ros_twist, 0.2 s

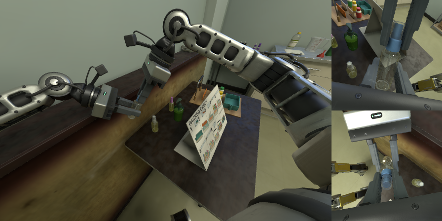R 428 -50 323, 3 52 -85, 100 -5 0, 20. L 430 -26 275, -10 -84 -53, -99 10 2, 29. Base. Head -19 41. Camera 120 -27 527, 71 -25 -66, -33 -95 0

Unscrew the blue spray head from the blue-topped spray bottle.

right_twist: {linear: {x: 0.002, y: -0.002, z: 0.002}, angular: {x: -0.02, y: -0.85, z: 1.36}}
right_gripper: {position: 0.000}
left_twist: {linear: {x: 0.001, y: 0.001, z: -0.003}, angular: {x: 0.00, y: 0.00, z: 0.00}}
left_gripper: {position: 0.000}
cmd_vel: {linear: {x: 0.000, y: 0.000}, angular: {z: 0.00}}
head: {pan: 0.00, tilt: 0.00}
